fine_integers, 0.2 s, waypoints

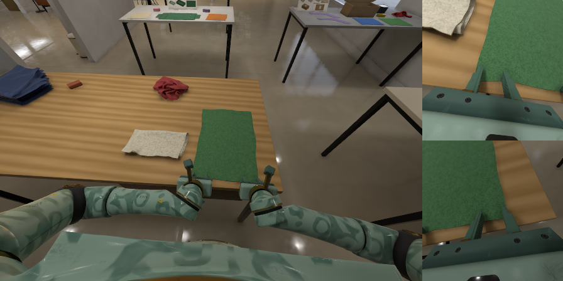R 365 -129 858, 68 0 -73, -1 -100 0, 41. L 368 74 858, 68 -1 -73, -2 -100 0, 41. Base. Camera 121 6 1422, 60 5 -80, 8 -100 0
36548,-12931,85783,-29226,167,-11514,4100,36755,7372,85797,29139,-215,11533,4133,0,0,0

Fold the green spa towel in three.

36570,-12933,85557,-29249,163,-11460,4100,36751,7369,85483,29165,-214,11416,4134,-1,-17,0
